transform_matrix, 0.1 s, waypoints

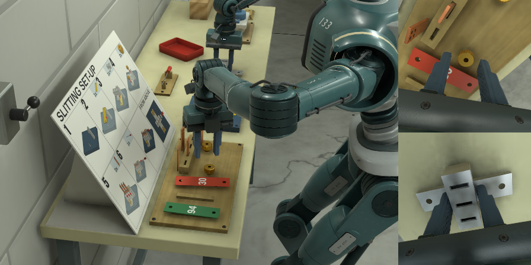R 403 -345 24, 1 1 -100, 100 -1 1, 33. L 377 232 71, 1 0 -100, -91 -42 -1, 37. Base. Camera 216 1493 891, 12 -85 -52, -99 -15 1
right matrix: 0.010 1.000 0.007 0.403 1.000 -0.010 0.008 -0.345 0.008 0.006 -1.000 0.024; gripper: 0.033
left matrix: 0.416 -0.909 0.011 0.377 -0.910 -0.416 0.003 0.232 0.002 -0.011 -1.000 0.071; gripper: 0.037
base: 0.000 0.000 0.000

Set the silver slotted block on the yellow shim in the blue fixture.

right matrix: 0.010 1.000 0.006 0.402 1.000 -0.010 0.009 -0.346 0.009 0.006 -1.000 0.024; gripper: 0.022
left matrix: 0.409 -0.912 0.011 0.376 -0.913 -0.409 0.001 0.230 0.004 -0.010 -1.000 0.071
